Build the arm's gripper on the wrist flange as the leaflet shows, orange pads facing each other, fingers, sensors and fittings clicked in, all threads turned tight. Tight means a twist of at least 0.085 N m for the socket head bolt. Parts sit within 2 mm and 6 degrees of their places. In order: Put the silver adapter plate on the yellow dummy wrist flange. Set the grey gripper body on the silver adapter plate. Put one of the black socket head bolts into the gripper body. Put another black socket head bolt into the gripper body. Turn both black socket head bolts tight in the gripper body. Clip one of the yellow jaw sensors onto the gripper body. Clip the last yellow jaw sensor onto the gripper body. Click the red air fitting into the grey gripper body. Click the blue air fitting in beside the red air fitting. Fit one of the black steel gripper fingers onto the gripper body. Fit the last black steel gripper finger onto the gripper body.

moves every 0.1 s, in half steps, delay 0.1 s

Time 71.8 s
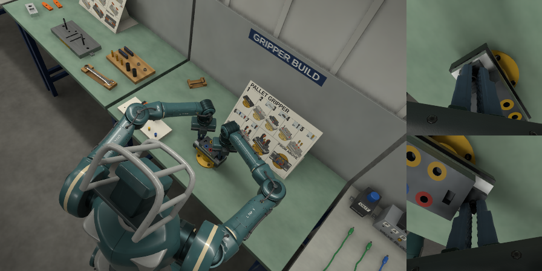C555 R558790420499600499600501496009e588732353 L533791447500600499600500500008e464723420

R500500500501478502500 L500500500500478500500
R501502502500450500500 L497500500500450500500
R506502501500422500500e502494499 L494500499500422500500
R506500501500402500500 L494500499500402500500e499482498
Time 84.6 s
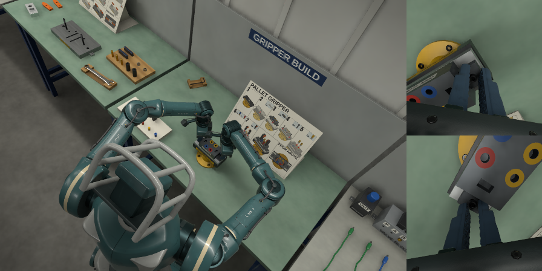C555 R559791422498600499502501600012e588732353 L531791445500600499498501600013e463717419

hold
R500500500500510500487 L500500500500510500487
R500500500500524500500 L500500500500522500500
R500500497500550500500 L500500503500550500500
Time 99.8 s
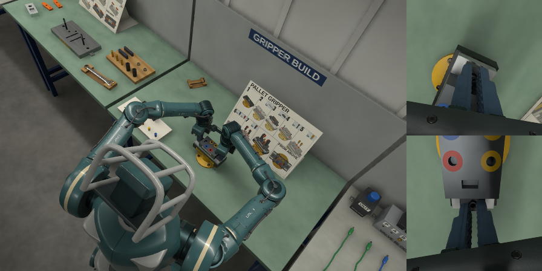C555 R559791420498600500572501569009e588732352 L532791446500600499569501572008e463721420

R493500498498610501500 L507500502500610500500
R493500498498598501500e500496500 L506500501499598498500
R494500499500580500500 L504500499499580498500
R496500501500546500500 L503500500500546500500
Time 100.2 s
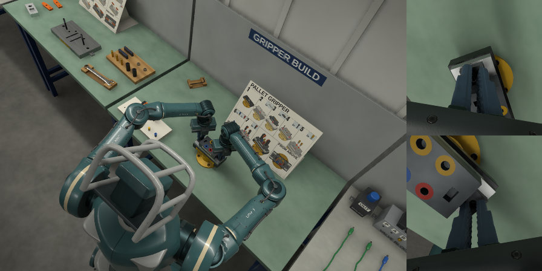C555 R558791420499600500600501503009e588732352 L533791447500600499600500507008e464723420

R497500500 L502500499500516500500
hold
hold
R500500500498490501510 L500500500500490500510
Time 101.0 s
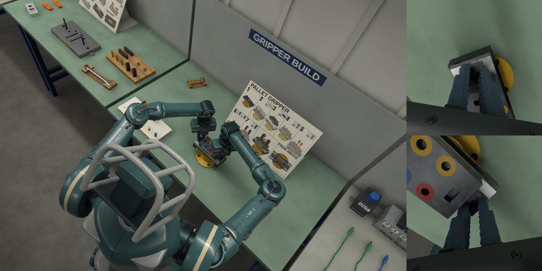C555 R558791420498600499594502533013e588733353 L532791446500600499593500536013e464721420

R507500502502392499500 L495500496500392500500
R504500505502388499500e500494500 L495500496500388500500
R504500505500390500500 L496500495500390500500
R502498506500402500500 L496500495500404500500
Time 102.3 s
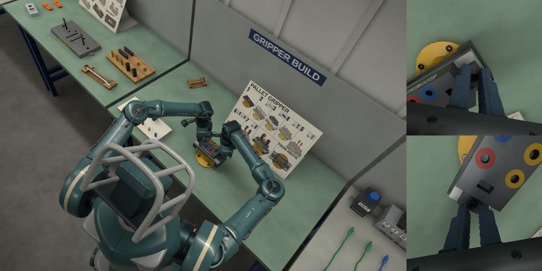C555 R559791421499600499507501600008e587733353 L531792445500600499503501600009e463718420

R498502497500580500500 L502500503500580500500
R496502495500598500500 L502500503500598500500
R496502495500606500500e503496498 L505500504500608500500
R495502496500612500500 L505500504498614501500
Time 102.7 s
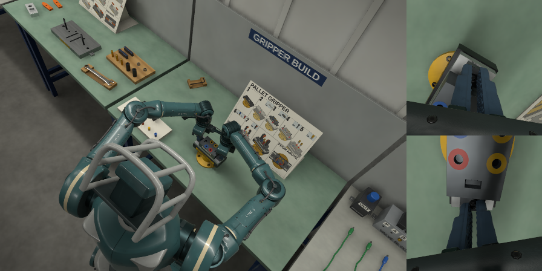C555 R559791421499600499564501577007e588732353 L531792446500600499561500579009e463721420

R495502496500610500500 L507500502498612501500
R493502498501598502500 L506500501499598498500
R494502499500580503500e500500500 L504500499499580498500
R494502499498548501500 L504500499500548500500
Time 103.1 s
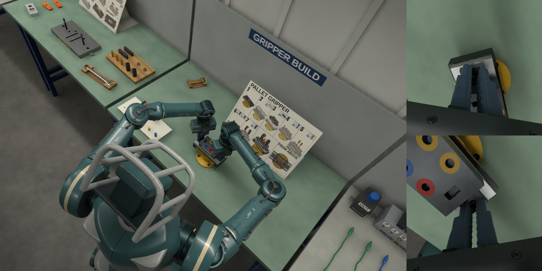C555 R558791420499600500600501510007e588733352 L533792447500600499599500513009e464723420

R497502500
hold
hold
R499500498501490502510 L502500499499490498510
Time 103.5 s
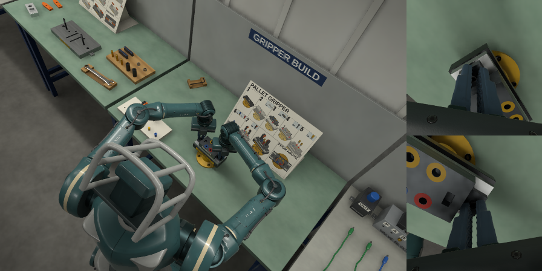C555 R558791420499600499600501496007e588732353 L533792447500600499600500499009e464723420

R500500500501476502505 L499500498499476498504
R503500500500448500500 L497500500500448500500
R501500502500420500500 L499500498500420500500
R507502502500402500500 L496500498500402500500
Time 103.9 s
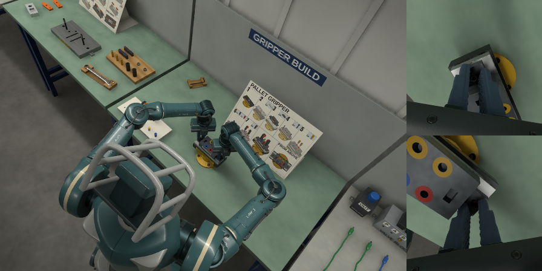C555 R558791420499600500597501524012e588733352 L532792446500600499596500528013e464722420

R505500504500392500500e500496500 L493500498500392500500
R504500505500388500500 L495500496501388502500e499480496
R504500505500390500500 L496498495500390500500
R504500505502402499500 L498498494500402500500
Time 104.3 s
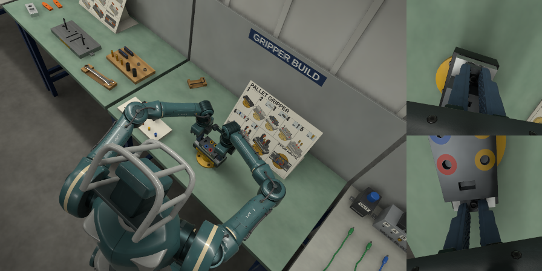C555 R559791421498600499549502587012e588732353 L532791446500600499546501589013e463719420

R501500504502420499500 L498502497500420500500
R500500503500454500500 L499502498500454500500
hold
R498500501500498500500
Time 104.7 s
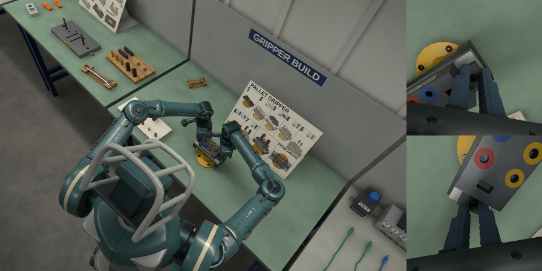C555 R559791422499600499502501600012e588733353 L531792445500600499499501600013e463718419

L502498499500500500500
hold
hold
R499500498500510500488 L500498500500510500487
R499500498500522500500 L500498500500522500500
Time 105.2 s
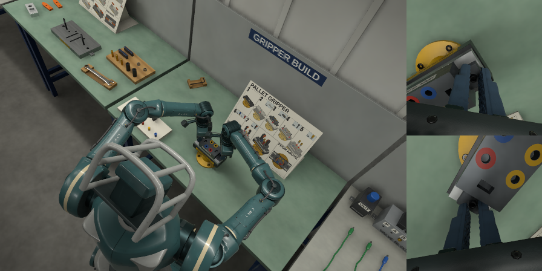C555 R559791422499600499503501600012e587733353 L531792445500600499499501600011e463718419

R498500497500550500500 L501500502500550500500
R498500497500580500500e504496495 L501500502498580501500
R496500495501600502500 L502500503498600501500
R496500495500610500500 L505500504499610498500
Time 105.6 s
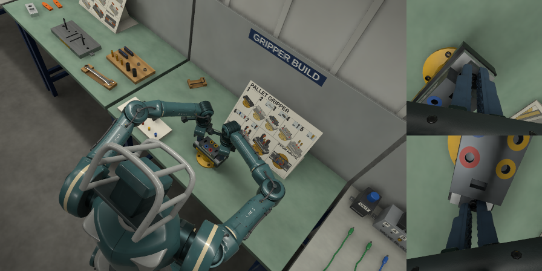C555 R559791421499600499547501588009e588733352 L531792446500600499543501590008e463720420

R495500496498612501500e500498500 L505500504499612498500
R493500498498608501500 L507500502499610498500
R493500498500596500500 L506500501500598500500
R494500499500580500500e500498500 L506500501500582500500
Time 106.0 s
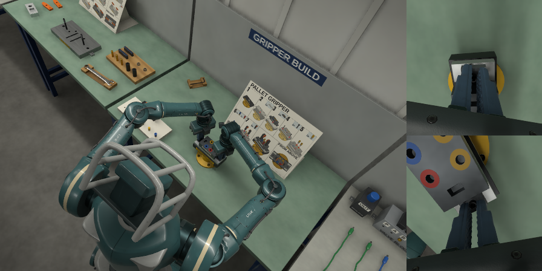C555 R558791420499600499597501525009e588733352 L532792447500600499596500529008e464722420

R494500499501546502500 L504500499500546500500
R497500500501516502500 L502500499500516500500
hold
hold
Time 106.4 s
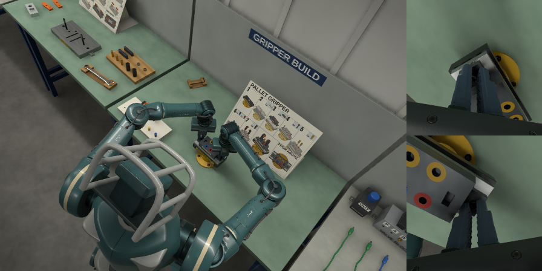C555 R558791420499600500600501496009e588732352 L533792447500600499600500499008e464723420

R497500500498490501510 L500500500500490500510
R500500500498476501504 L500500500500476500505
R500500500500448500500 L497500500500448500500
R503502500501420502500 L498500497500420500500
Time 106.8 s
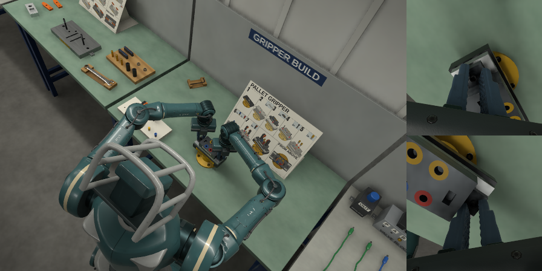C555 R557791420499600499600501509013e588733353 L533792446500600499599500513013e464723420

R506500501501402502500e503496498 L494500499500402500500
R505500504500392500500 L493500498500392500500e497486500
R505500506502390499500 L495500496500388500500
R504500505502390499500 L496498495500390500500
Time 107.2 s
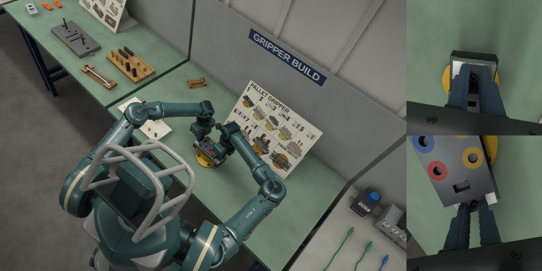C555 R558791421498600499566502575013e588732353 L532792446500600499563501578013e463720420

R504500505500402500500 L498500494500402500500
R501498504500420500500 L499500496500420500500
R500500503500454500500 L499500498500454500500
R498502501500484500500 L499500498500484500500
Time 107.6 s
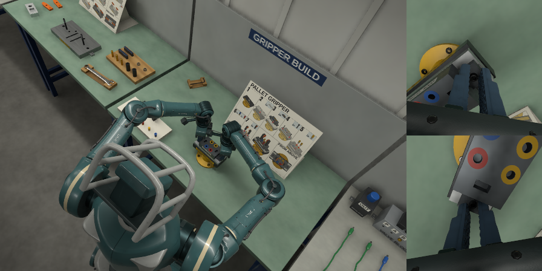C555 R559791421498600499505501600013e588733353 L531792445500600499501501600013e463718420

hold
hold
R497502500500510500488 L500500500500510500487
R496502498500522500500 L501500502500524500500
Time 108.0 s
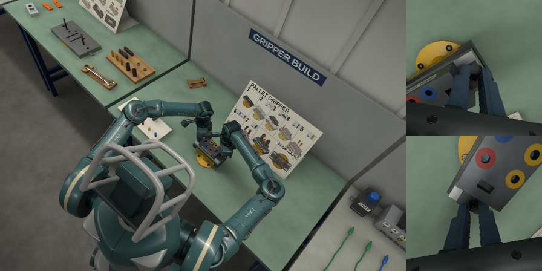C555 R559791422499600499503501600012e588733353 L531792445500600499499501600012e463718420

R498500497500550500500e502496499 L501500502498550501500
R498502497500580500500 L502500503500578500500
R496502495500600500500 L502500503500598500500
R495502496498610501500e503498498 L505500504500610500500e500508500
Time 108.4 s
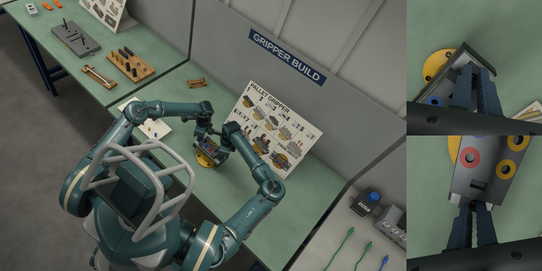C555 R559791421499600499546501589007e588733353 L531792446500600499543501590009e463720420

R494502495498614501500 L505500504500612500500
R493502498500612500500 L507500502497610500500
R493502498500600500500e500498500 L506500501497598500500
R493502498500582500500 L504500499500580500500
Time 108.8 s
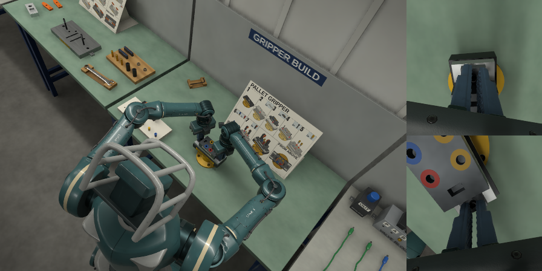C555 R558791420499600499597501526007e588733353 L532792447500600499596501529009e464722420

R494502499501548502500 L504500499500548500500
hold
hold
R497500500498500501500
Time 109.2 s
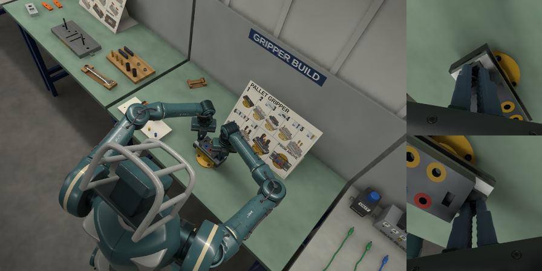C555 R558791420499600500600501496007e588733352 L533792447500600499600500499009e465723420

hold
hold
R497500500500490500510 L502500499502490499510
R499502498500476500505 L499500498502476499504
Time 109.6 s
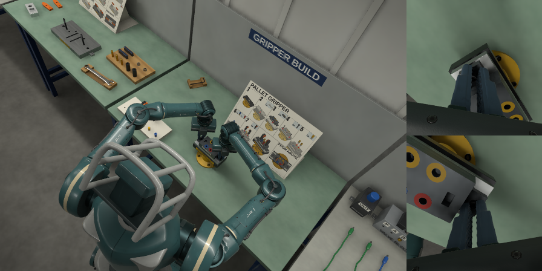C555 R558791420499600499600501497007e588733353 L533792447500600499600500500009e464723420

R500502500501448502500 L497500500500448500500
R504500502501422502500 L499500498499420498500
R505500504500402500500e500496500 L494500499500402500500
R505500504500392500500 L493500498500392500500
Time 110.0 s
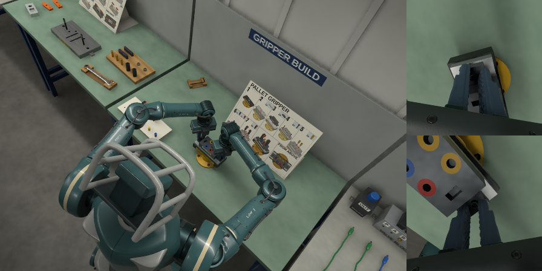C555 R558792420498600500591502542012e588733352 L532792446500600499589500545013e464722420

R504498505500390500500 L495500496500388500500
R504498505500390500500 L496500495500390500500
R502502503500400500500e497496502 L496500495500402500500e503484498
R502502503502420499500 L499500496500420500500
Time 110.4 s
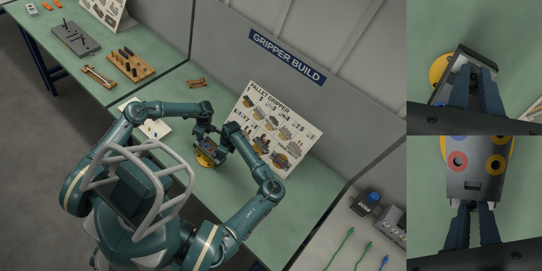C555 R559791421498600499531501595012e588733353 L531792445500600499527501596013e463719420

R500500503502454499500 L500500497500454500500
L499500498500484500500
hold
hold
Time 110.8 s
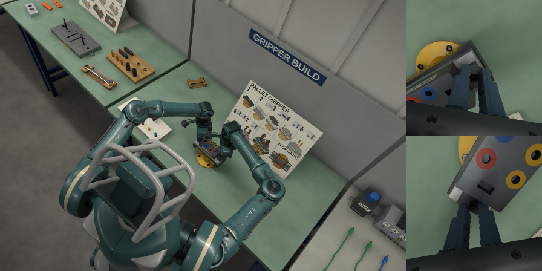C555 R559792421499600499502501600012e588733353 L531792445500600499498501600013e463718419

R497498500500508500488 L500500500500510500487
R497498500500522500500 L501500502500524500500
R499500498501550502500 L500500503500550500500
R498500497501580502500 L502500503500578500500
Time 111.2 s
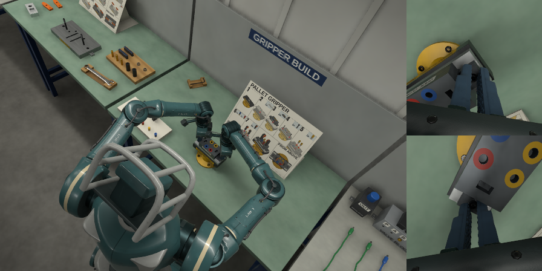C555 R559792421499600499515501599009e588733353 L531792445500600499512501599009e463719420

R496500495498598501500e502494499 L502500503498598501500
R495500496498608501500 L504500505498608501500
R495500496500612500500 L505500504500612500500
R493500498500610500500 L507500502499610498500
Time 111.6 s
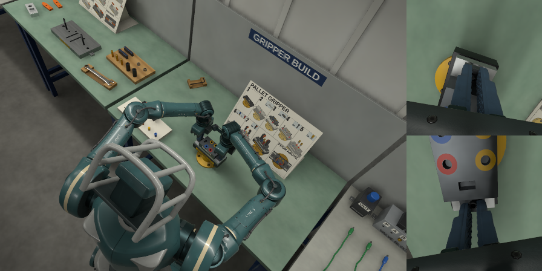C555 R558792420499600499579501561009e588733352 L532792446500600499577501564008e464722420

R493500498500598500500e500498500 L506500501499598498500
R494500499500580500500 L506500501500580500500
R494500499500546500500 L504500499500546500500
L502500499500516500500
